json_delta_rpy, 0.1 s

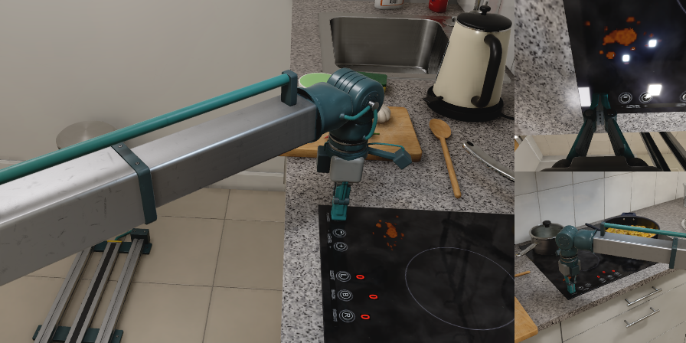R 772 614 929, 0 0 -100, 0 -100 0, 0. Camera 668 -158 1534, -5 82 -56, 100 6 1

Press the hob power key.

{"arm": {"position": {"x": -0.1, "y": -6.4, "z": 7.8}}}
